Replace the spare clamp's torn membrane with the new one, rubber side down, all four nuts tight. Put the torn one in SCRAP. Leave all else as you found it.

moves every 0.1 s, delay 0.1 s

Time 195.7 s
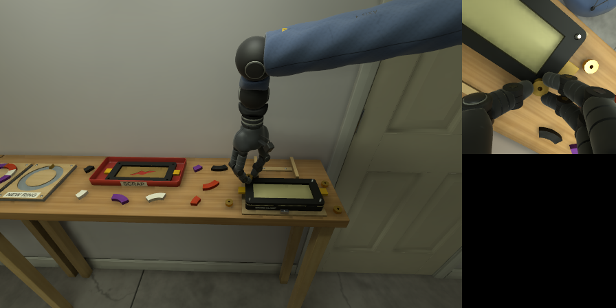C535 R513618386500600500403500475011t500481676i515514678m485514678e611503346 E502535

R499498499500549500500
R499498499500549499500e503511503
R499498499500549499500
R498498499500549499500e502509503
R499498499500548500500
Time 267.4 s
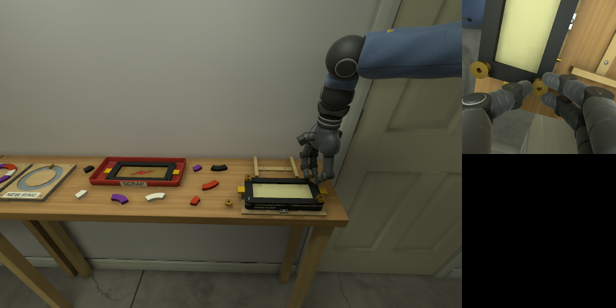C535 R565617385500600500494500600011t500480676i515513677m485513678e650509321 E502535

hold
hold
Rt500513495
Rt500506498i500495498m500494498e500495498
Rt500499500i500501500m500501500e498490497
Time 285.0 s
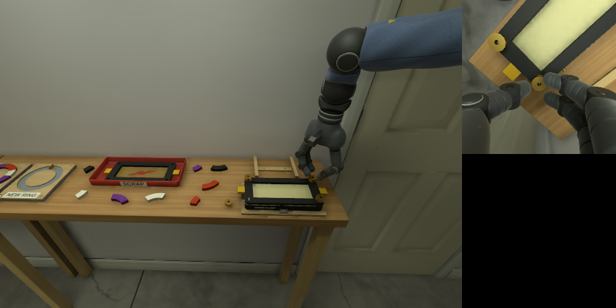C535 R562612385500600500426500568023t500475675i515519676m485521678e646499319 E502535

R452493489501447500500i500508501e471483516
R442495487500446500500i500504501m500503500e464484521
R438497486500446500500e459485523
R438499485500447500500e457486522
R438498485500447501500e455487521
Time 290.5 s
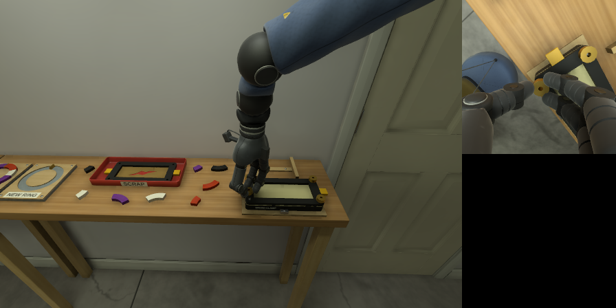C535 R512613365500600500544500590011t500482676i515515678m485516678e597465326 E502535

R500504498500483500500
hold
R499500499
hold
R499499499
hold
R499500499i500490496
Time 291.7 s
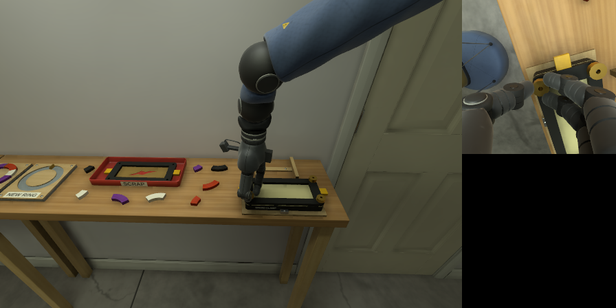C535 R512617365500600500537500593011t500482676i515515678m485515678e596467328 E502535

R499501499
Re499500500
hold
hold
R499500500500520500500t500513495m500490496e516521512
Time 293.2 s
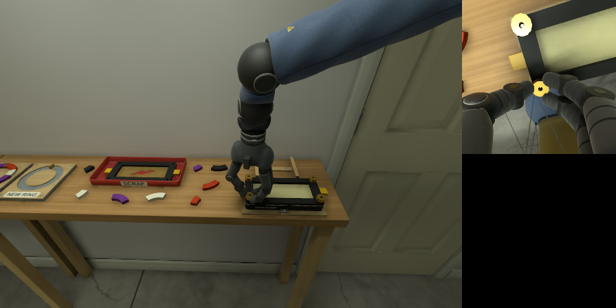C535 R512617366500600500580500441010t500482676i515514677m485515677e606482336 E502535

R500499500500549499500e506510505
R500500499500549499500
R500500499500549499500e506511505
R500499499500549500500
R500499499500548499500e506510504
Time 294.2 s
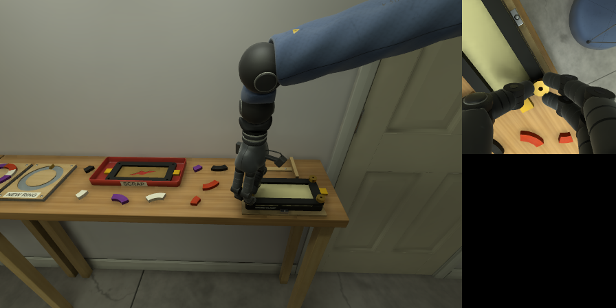C535 R513617366500600500430500429010t500482675i515515677m485516677e612492339 E502535

R499499499500546499500e499500500
R498499499500548499500
R498500499500549500500e505510503
R498500499500549500500
R498499499500549500500e505509503
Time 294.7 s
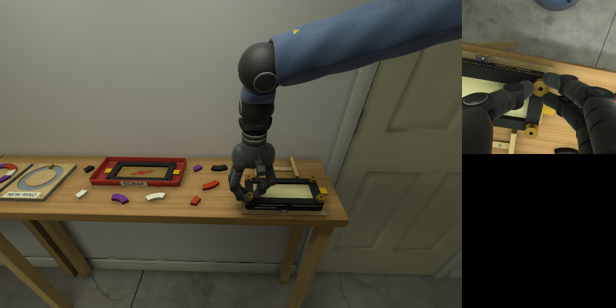C535 R513617365500600500400500509010t500482675i515514677m485515677e612493340 E502535

R498499500500549500500
R498500500500549500500e504509503
R498500501500549500500
R498499501500546499500
R499500501500531499500
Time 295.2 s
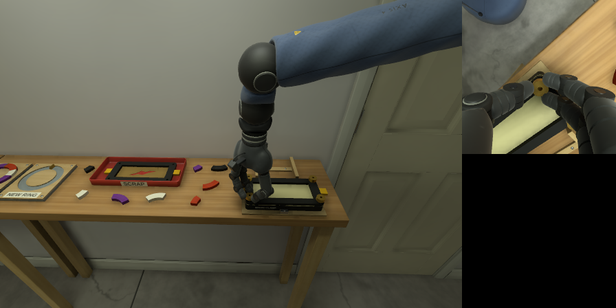C535 R512617365500600500445500583010t500481676i515514677m485515677e614498342 E502535

R499500501501512500500
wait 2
R499499501t500508497i500495498m500495498
Rt500501500i500499500m500499500
R499498501t500499500i500501500m500501500
R500498500500496500500t500498500i500503500m500503500
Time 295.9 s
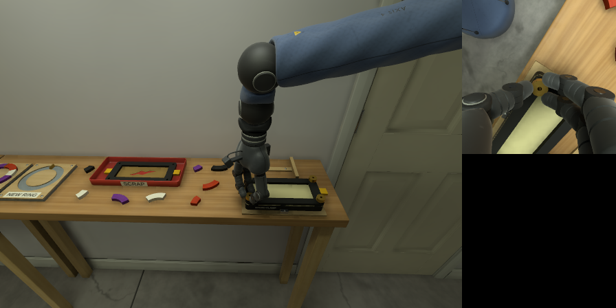C535 R512617365500600500454500589012t500479676i515514677m485515677e614499342 E502535

R500499500500480500500t500497500i500504500m500504500e499496498
R499499500500461500500t500496500i500508500m500507500
R499498499500452500500t500495500i500509501m500507501e498492497
R499499499500451500500t500496500
R499498499501451501500t500499500e499492496
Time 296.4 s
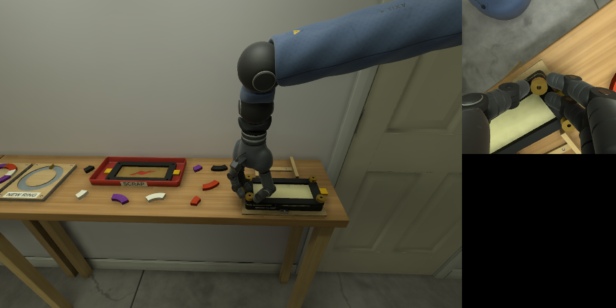C535 R513617365500600500410500543027t500473676i515524678m485522678e613495341 E502535

R499499499500451501500t500501500i500501500m500502500
R499499499500451500500e498493497
R499499499500452500500
R498498499500451500500e498491496
R499499499500451500500
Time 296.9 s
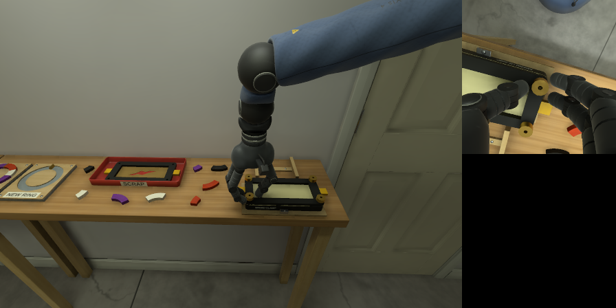C535 R512617365500600500407500463028t500474676i515524678m485524678e611490339 E502535

R499499499500451500500e498493497
R499499499500451501500
R499498499500451501500e498492496
R499498499501452500500
R498498499501451500500e495491496
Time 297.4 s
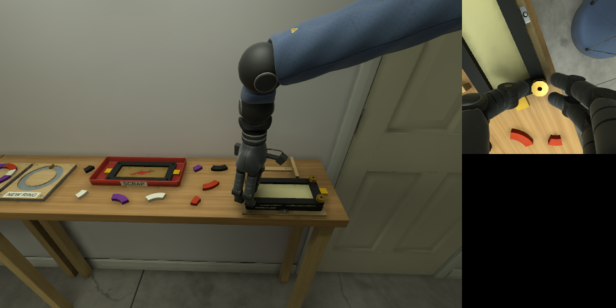C535 R512617365500600500472500404028t500474676i515524678m485524678e609486337 E502535

R498499499500451500500
R499499499500451501500e497492496
R499499499500452501500
R499499499500451500500
R498499499500451500500e495492496
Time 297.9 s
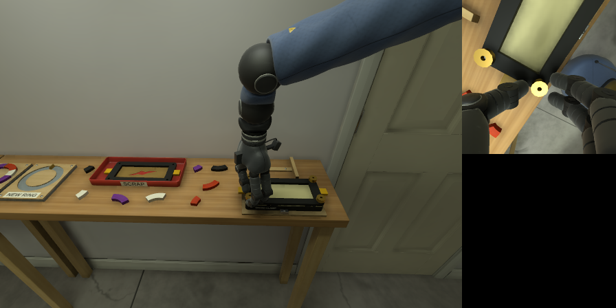C535 R512617365500600500558500419028t500474676i515524678m485524678e606481335 E502535

R499499499500451501500
R499498498500451501500e496491495
R499498498500452500500
R499499499501452500500
R499499499500451501500e496493496
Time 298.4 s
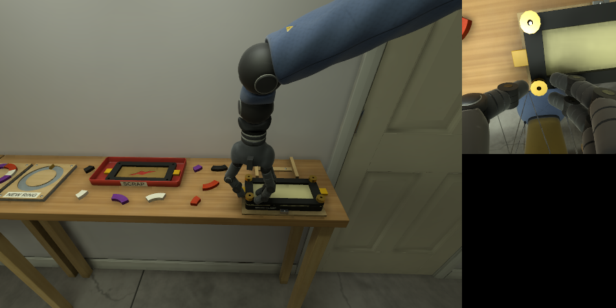C535 R512617365500600500600500496028t500474676i515524678m485524678e602476333 E502535

R500499499500451501500
R499498499500451501500e494491495
R499499499500451500500
R499499499501451500500
R499499499501456501500e495492495
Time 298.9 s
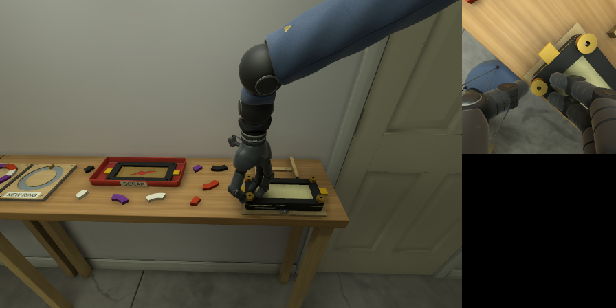C535 R512617365500600500557500582028t500474676i515524678m485524678e599470330 E502535

R499498499500474500500
R499498499500491500500
R499499499
hold
hold
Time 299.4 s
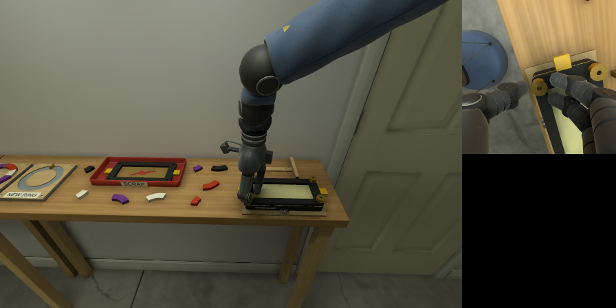C535 R513617365500600500536500593028t500474676i515524678m485524678e598468329 E502535

Ri500499500
Rt500504500i500495500m500496500
R499500499
Rt500504500i500495500m500496500
Rt500504500i500495500m500496500
Rt500499500i500495500m500496500
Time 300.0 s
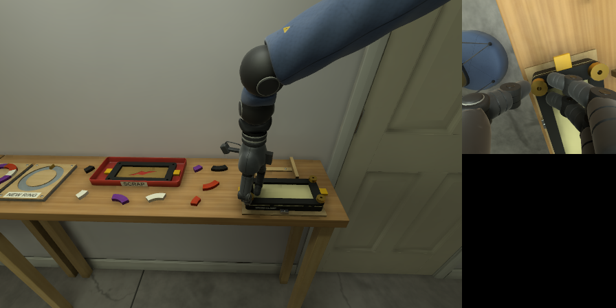C535 R512618365500600500536500593020t500478676i515519678m485521678e598469329 E502535

Ri500495500m500496500
R499499499i500495500m500496500
Ri500495500m500496500
Ri500500499m500496500
R499499499500503499500i500501499m500495500e503507504
R499499499499520499500i500498499m500499500e515522512
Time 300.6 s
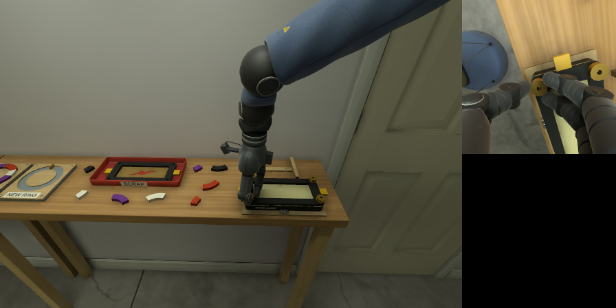C535 R512617365500600500537500593016t500476676i515515678m485515678e598469329 E502535

R499499499500539499500t500505499i500494499m500497499
R499499499500547500500t500510497i500490497m500492496
R498499498500549499500t500515494i500487495m500488494
R499499499500549499500
R499499499500549499500t500514495m500489496e507511505
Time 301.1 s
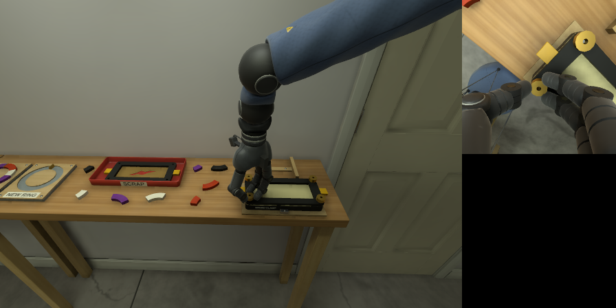C535 R512617365500600500590500544012t500479676i515513678m485513678e604478334 E502535

R499498499500549499500i500487495
R499498499500549499500
R499499499500549499500e507511505
R499499499501549499500
R499498500501549499500e506510505
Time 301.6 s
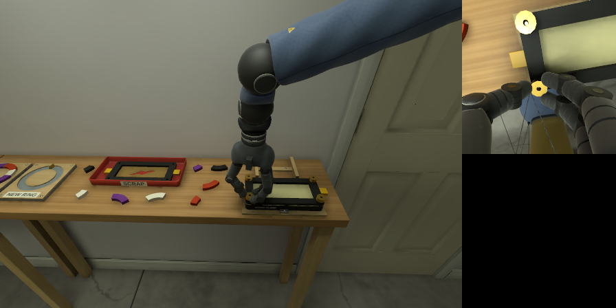C535 R512617365500600500585500448011t500479676i515512678m485513678e607483336 E502535

R499499500500549500500
R499499500500549500500e507510504
R500498500500549499500
R499499499500549499500
R499499500500549499500e504510504
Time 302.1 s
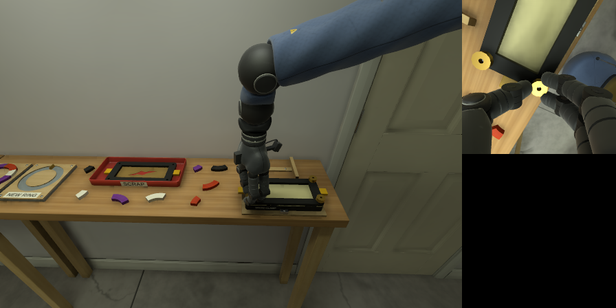C535 R512618365500600500521500402011t500479676i515512678m485513678e610489339 E502535

R500498500500549499500
R500498499500549499500e505509503
R500499499500548499500e502501500
R500499499500546499500e501499499
R500498499500546499500
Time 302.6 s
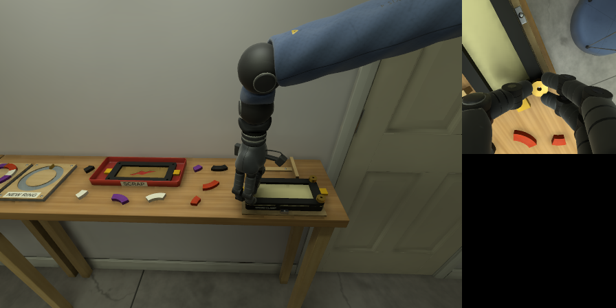C535 R512617365500600499436500423011t500480676i515512678m485514678e611490339 E502535

R500499499500547499500e506509503
R500499499500548500500
R500498499501549499500e505509503
R500498499500548499500
R499499499500548499500e503508503
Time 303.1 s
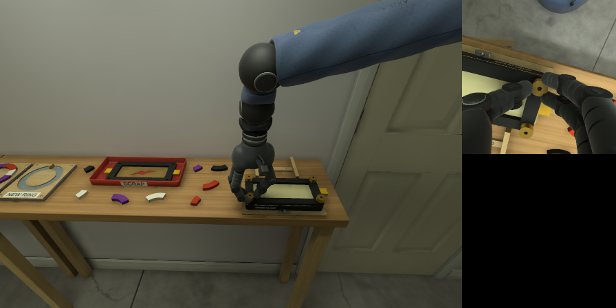C535 R512617365500600500400500500011t500480676i515513678m485514678e613495341 E502535

R499499499500549499500
R499498499500549499500e503508503
R500499499500549499500
R500499499500547499500e504509503
R500498499500531500500
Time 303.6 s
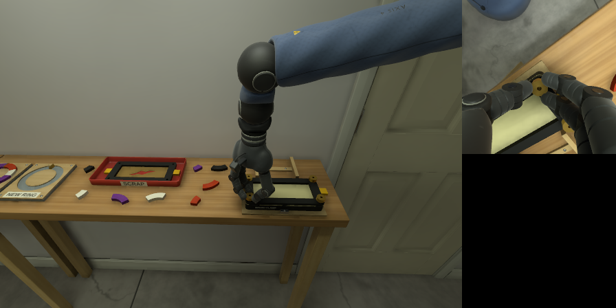C535 R512617365500600499438501579011t500480676i515513678m485514678e614499343 E502535

hold
hold
R500498499500500499500
hold
hold
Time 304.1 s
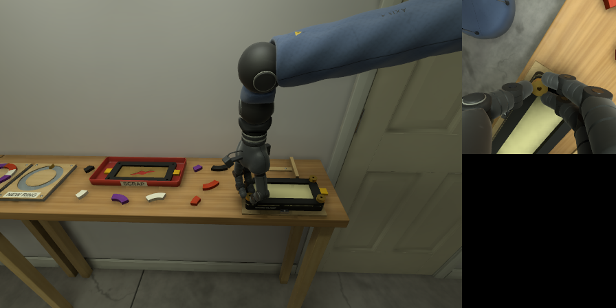C535 R512617365500600499455501589011t500480676i515513678m485514678e614500343 E502535

Rt500510496i500489495m500491496
Rt500504499i500496499m500496499
R500497499t500499500i500501500m500501500
R500497499501496500500t500498500i500502500m500502500
R500498499501479500500t500497500i500503500m500503500
R499498500500461500500t500496500i500503500m500504500e499494498
R499499500500453500500t500495500i500510499m500509500
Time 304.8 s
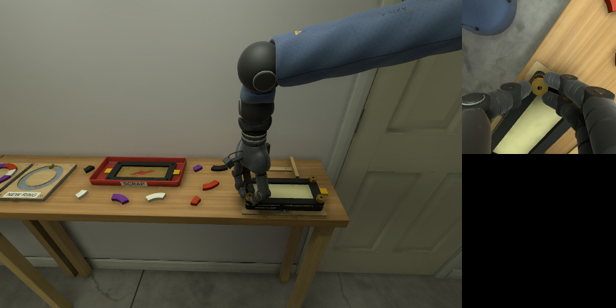C535 R512617365500600500438500578017t500477676i515517679m485516679e614498342 E502535

R499499499500451500500t500498500i500510499e499492497
R499499498500451501500i500507499
R498498499500451501500i500502500e498493496
R499499499500451500500
R499499499500451500500e496492497
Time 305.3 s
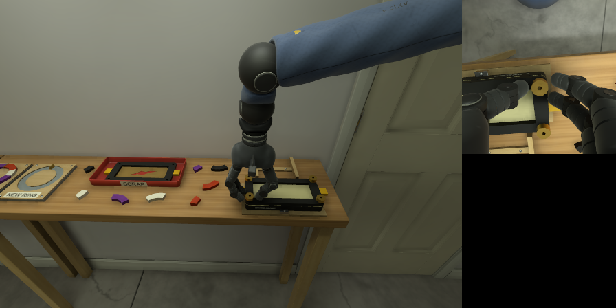C535 R512617365500600500400500499029t500474676i515526678m485525679e612494340 E502535

R499499499500451500500i500499500
R499498499500451500500e498493497
R499499499500451500500
R498499499500452501500e498493497
R498499499500451501500
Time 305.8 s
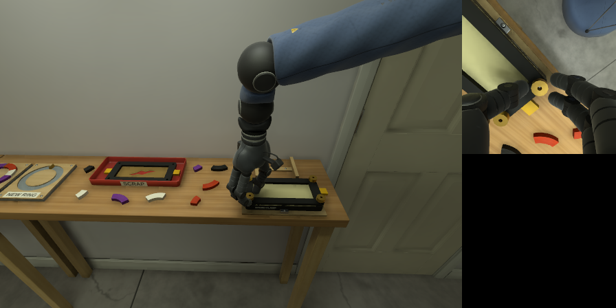C535 R512617365500600500440500420028t500474676i515525678m485525679e610489339 E502535

R499498499500451500500e496492497
R499499499500451500500
R499498499500451501500e497492496
R499499499500451501500
R499498499500452501500e496491495
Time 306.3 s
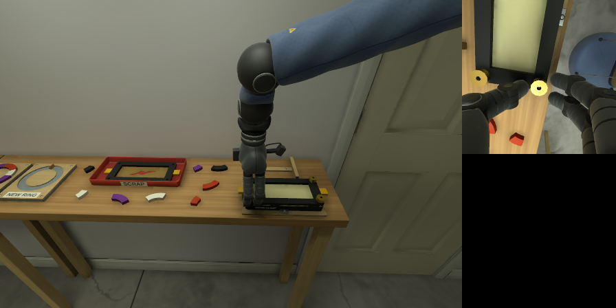C535 R512617365500600499535499406028t500474676i515525678m485525679e608485337 E502535

R498499499500452500500
R499499499501451500500
R499498499500451501500e497492496
R499498499500452501500
R499499499500451501500
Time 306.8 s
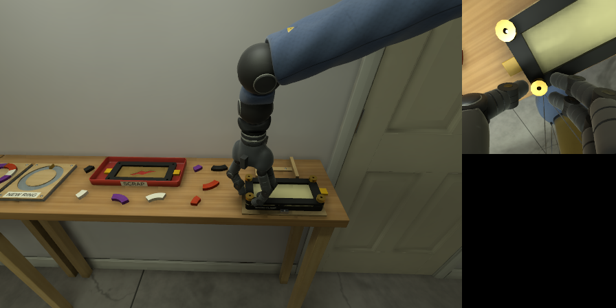C535 R512617365500600499592500461028t500474676i515525678m485525679e605479334 E502535

R499499498500451501500e495492495
R499499499500451500500
R499498499501451500500
R499499499500451501500e496492496
R500499499500452501500
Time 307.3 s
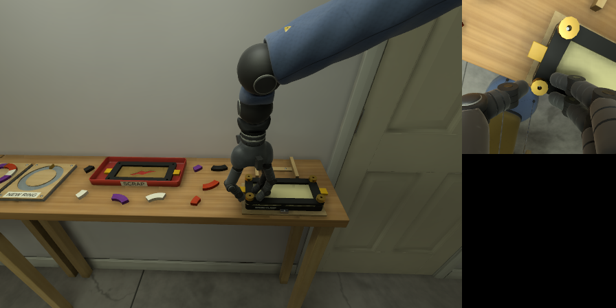C535 R512617365500600500583500556028t500474676i515525678m485525679e601474332 E502535

R499498499500452501500
R499499499500456500500e494493496
R499499499500473500500
hold
hold
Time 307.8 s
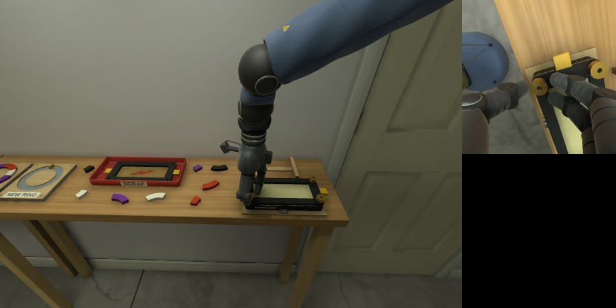C535 R512617365500600500536500593028t500474676i515525678m485525679e599470330 E502535

Rm500498499
Rt500504500i500495500m500494499
R499500499
Rt500504500m500495500
Rt500504500i500495500m500496500
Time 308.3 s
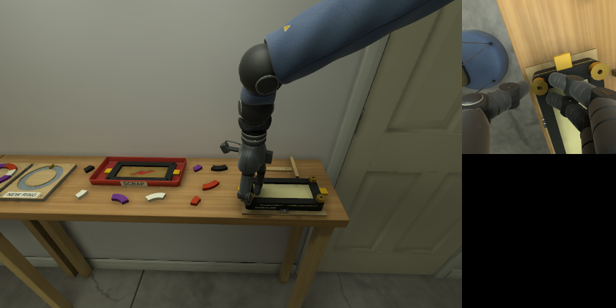C535 R512617365500600500537500593020t500478676i515520678m485519678e599470330 E502535

Rt500504500i500495500m500496500
Rt500499500m500496500
Ri500499500m500496500
Rm500496500
Rt500505499i500497499m500499499
R499499499500503500500t500511496i500492497m500495497e504506504
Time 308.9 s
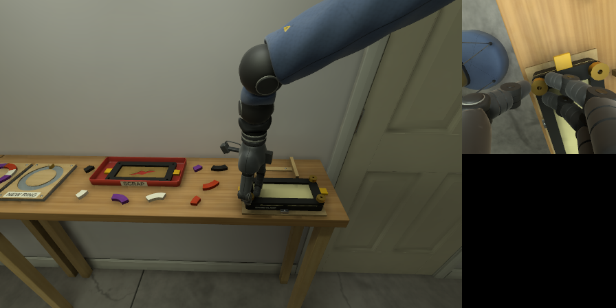C535 R513617365500600500537500593017t500477677i515517678m485515678e599470330 E502535

R498499499500520500500t500515495i500489496m500491496e516521511
R499499500501538500500t500511496i500491497m500492497
R500499500500547499500t500511496m500491497
R499499500500549499500t500513496i500492497m500491497
R499499500500549499500t500515494i500491496m500491496
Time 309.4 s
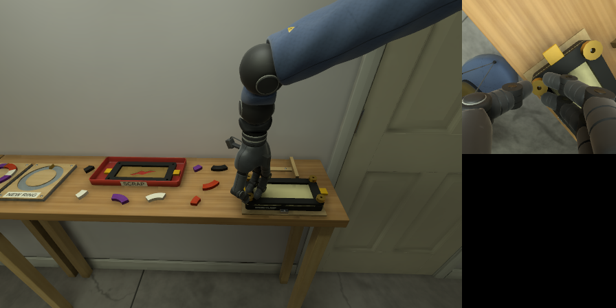C535 R512617365500600499580501560012t500480676i515514677m485514677e605479334 E502535

R499499500500550499500e506510505
R499499500500550499500
R500499500500549499500
R500499500500549499500e506510504
R500499500500549499500
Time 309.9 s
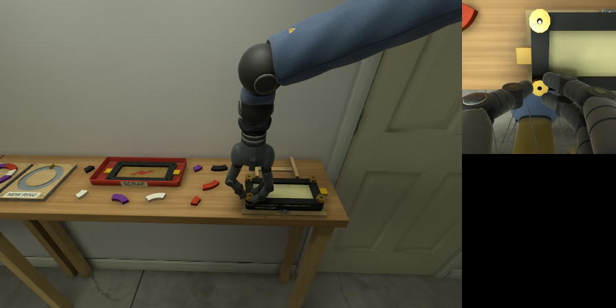C535 R512617365500600499593500464011t500480676i515514677m485514677e608484337 E502535

R500499499500549499500
R500499499500549499500e505510504
R500499499500548499500
R500499499500549499500
R500499499500549499500e504509504
